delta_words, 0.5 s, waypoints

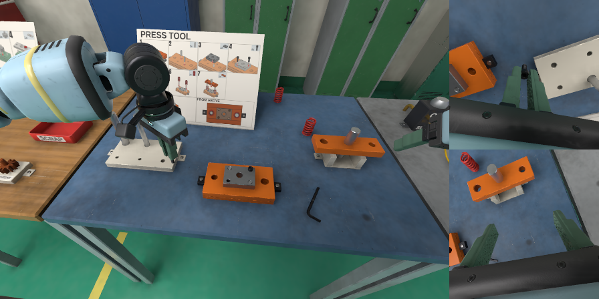R 368 256 251, 14 84 53, 97 0 -25, 80. L -134 357 338, 0 100 0, -77 0 64, 11. Base. Head 7 46. Camera 457, 0 72 70, 100 0 0

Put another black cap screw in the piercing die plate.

R right 0 L right 73 up 4 near 23 ccw 57 close 11 B500500500 E499500
